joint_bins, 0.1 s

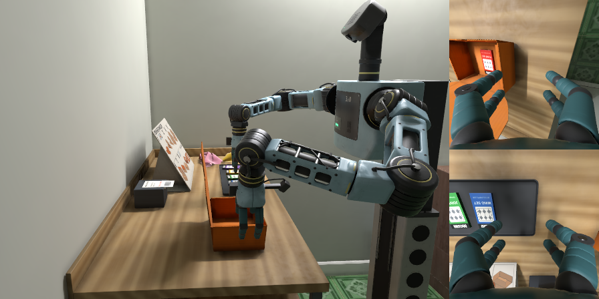R joints 80 64 -88 111 83 -85 -44, 443 -266 116, 0 0 -100, -2 100 0, 67, tips 19 -41 131, 19 42 131, -19 41 131, -19 -41 131. L joints 31 58 -24 99 85 -95 -64, 465 297 130, 1 -38 -93, -3 93 -38, 67, tips 19 41 131, 19 -42 131, -19 -42 131, -19 42 131. Torso joints 754. Base. Camera 547 1083 490, -3 -98 -22, -100 3 -1

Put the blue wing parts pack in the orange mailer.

124 137 128 123 128 133 115 153 128 128 128 128 128 128 128 128 128 128 128 128 128 128 128 128 128 128 128 154 128 128 128 128 128 128 128 128 128 128 128 128 128 128 128 128
